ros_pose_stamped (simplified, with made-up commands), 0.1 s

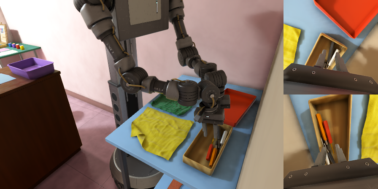R 572 -71 79, 17 6 -98, -94 -28 -18, 30. L 543 47 81, 16 8 -98, 88 45 17, 30. Base. Camera 818 -658 623, -66 57 -49, 68 73 -7
right_pose: {position: {x: 0.5716, y: -0.0706, z: 0.0795}, orientation: {x: -0.799, y: 0.595, z: -0.051, w: 0.073}}
right_gripper: {position: 0.0298}
left_pose: {position: {x: 0.5427, y: 0.0470, z: 0.0808}, orientation: {x: 0.520, y: 0.850, z: 0.074, w: 0.046}}
left_gripper: {position: 0.0297}
base: {forward: 0.0000, left: 0.0000, turn_left: 0.000}

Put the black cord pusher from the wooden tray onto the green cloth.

right_pose: {position: {x: 0.5706, y: -0.0679, z: 0.0803}, orientation: {x: -0.799, y: 0.595, z: -0.052, w: 0.072}}
left_pose: {position: {x: 0.5414, y: 0.0496, z: 0.0805}, orientation: {x: 0.520, y: 0.850, z: 0.073, w: 0.048}}
base: {forward: 0.0007, left: 0.0000, turn_left: -0.001}
